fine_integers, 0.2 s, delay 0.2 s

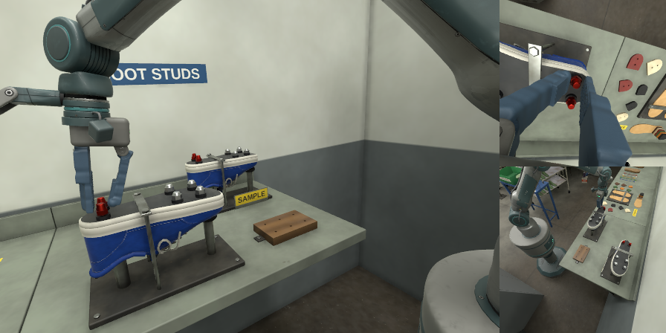R 581 361 201, 3 13 -99, 24 96 13, 21. Camera 88 420 353, 74 -63 -25, -66 -75 -7
58130,36067,20080,3775,30946,2039,2057

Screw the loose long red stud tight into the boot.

57298,35823,20026,-11656,29666,2076,2056
